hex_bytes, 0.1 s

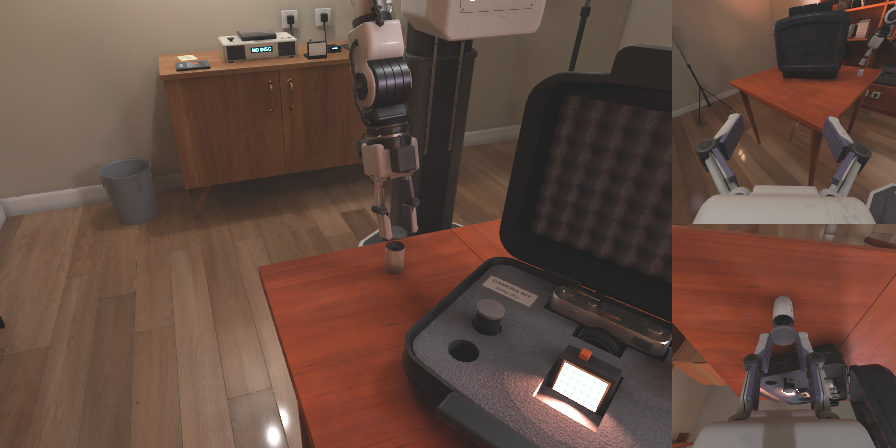R 93 391 633, 13 95 -27, 91 0 43, 33. L 804 295 991, -44 7 -90, -89 12 44, 96. Camera 480, -1 52 85, 100 1 0

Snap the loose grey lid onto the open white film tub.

80A7FE825800800800FFF800800800800800800000
